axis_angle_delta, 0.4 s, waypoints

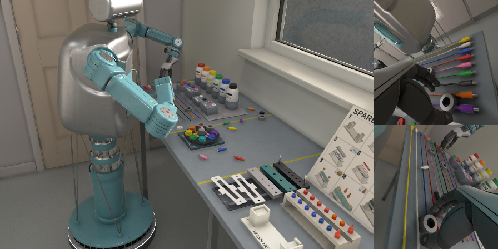R 307 12 25, 0 0 -100, 22 98 0, 47, tips 15 16 125, 24 77 126, 6 78 126. L 280 459 46, 0 0 -100, 48 88 0, 55, tips 15 -12 125, 24 -82 126, 6 -82 125. Base. Camera 388 -1457 725, 1 89 -45, 100 0 1

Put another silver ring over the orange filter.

right position: 0.0 0.0 -0.7; rotation: 0.62 -0.79 -0.03 0.1; gripper: 3.3; thumb: 0.0 0.7 0.0; index: 0.0 -0.9 0.0; middle: 0.0 -0.8 0.0
left position: 0.0 0.0 0.0; gripper: 5.5; thumb: 0.0 0.0 0.0; index: 0.0 0.0 0.0; middle: 0.0 0.0 0.0
